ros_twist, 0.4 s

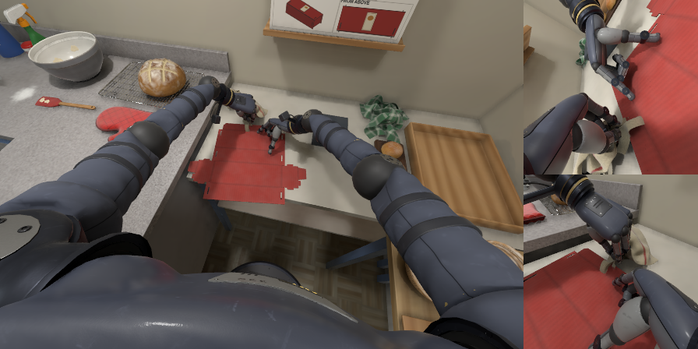R 625 125 19, -35 46 -81, 82 58 -2, 71, tips 15 -12 123, 17 103 125, 6 43 75, -10 40 66, -22 39 60. L 716 214 35, 35 0 -94, -20 98 -7, 0, tips 20 -45 123, 25 -59 128, 5 -40 120, -10 -43 55, -23 -42 50. Base. Camera 116 16 635, 49 12 -86, 23 -97 0

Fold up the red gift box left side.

right_twist: {linear: {x: 0.001, y: -0.001, z: 0.000}, angular: {x: 0.00, y: 0.00, z: 0.00}}
right_gripper: {position: 0.073}
right_thumb: {thumb_x: 0.000, thumb_y: 0.000, thumb_z: 0.000}
right_index: {index_x: -0.004, index_y: 0.008, index_z: -0.002}
right_middle: {middle_x: 0.000, middle_y: 0.000, middle_z: 0.000}
right_ring: {ring_x: 0.000, ring_y: 0.000, ring_z: 0.000}
right_little: {little_x: 0.000, little_y: 0.000, little_z: 0.000}
left_twist: {linear: {x: -0.036, y: -0.007, z: 0.043}, angular: {x: -0.04, y: 0.05, z: 0.01}}
left_gripper: {position: 0.000}
left_thumb: {thumb_x: 0.004, thumb_y: -0.022, thumb_z: -0.012}
left_index: {index_x: -0.002, index_y: 0.010, index_z: -0.006}
left_middle: {middle_x: 0.000, middle_y: 0.009, middle_z: -0.005}
left_ring: {ring_x: 0.000, ring_y: 0.000, ring_z: 0.000}
left_little: {little_x: 0.000, little_y: 0.000, little_z: 0.000}
cmd_vel: {linear: {x: 0.000, y: 0.000}, angular: {z: 0.000}}
